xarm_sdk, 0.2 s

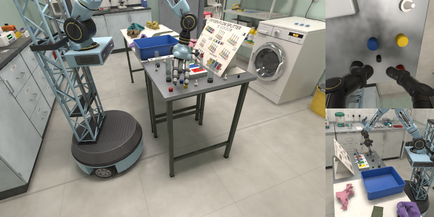R 596 -212 860, -25 -9 -96, 10 -99 7, 24, tips 0 -24 176, 30 125 157, 0 23 178, -30 123 159. Base. Camera 518 -1096 1290, -1 80 -60, 100 -3 -5
arm.set_servo_cartesian([596.1, -211.7, 860.0, 176.1, 15.2, 4.8])
arm.set_gripper_position(133)
arm.move_thumb(0.0, -24.5, 175.7)
arm.move_index(30.3, 124.9, 156.8)
arm.move_middle(0.0, 22.7, 177.6)
arm.move_ring(-30.3, 122.6, 158.9)
base.move(0.0, 0.0, 0.0)

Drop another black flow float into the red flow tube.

arm.set_servo_cartesian([597.2, -211.9, 849.8, 176.0, 15.2, 4.7])
arm.set_gripper_position(136)
arm.move_thumb(0.0, -24.7, 175.6)
arm.move_index(30.3, 124.8, 156.9)
arm.move_middle(0.0, 22.8, 177.6)
arm.move_ring(-30.3, 125.0, 157.3)
